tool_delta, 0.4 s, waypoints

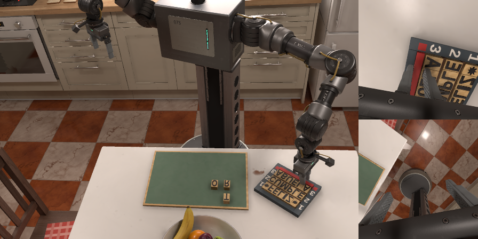R -407 807 1383, 0 100 0, -66 0 75, 110. L 376 1207 944, 5 100 -4, -69 1 -72, 22. Camera 1999, -7 66 74, 99 10 0

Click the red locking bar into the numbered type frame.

R500500500 L468496495499493500478
